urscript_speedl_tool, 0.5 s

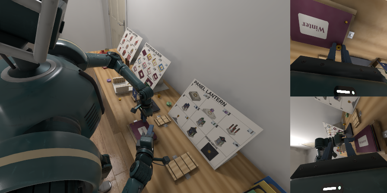R 68 544 378, 24 19 95, 12 97 -22, 36. L 34 663 547, -2 100 0, -49 -1 87, 17. Base. Camera 714, 4 66 75, 100 -7 0

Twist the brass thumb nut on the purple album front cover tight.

speedl(in_tool([0.000, 0.000, 0.000, 0.00, 0.00, 0.00]), a=5) # right
rq_move(171) # right
speedl(in_tool([0.000, 0.000, 0.000, 0.01, 0.00, 1.28]), a=5) # left
rq_move(182) # left
set_base([0.000, 0.000, 0.000])
